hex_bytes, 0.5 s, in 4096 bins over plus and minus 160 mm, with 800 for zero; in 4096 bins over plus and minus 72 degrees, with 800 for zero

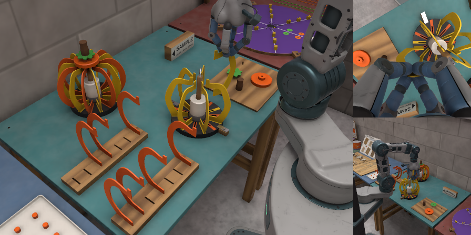R 148 510 823, 0 100 0, -94 0 33, 4, tips 0 -11 157, 12 0 157, 0 12 157, -12 0 157. Base. Camera 748, 0 69 73, 100 -1 0

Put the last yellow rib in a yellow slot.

8B38B1A68800800800FFF800800800800800800800800800800800800800800800
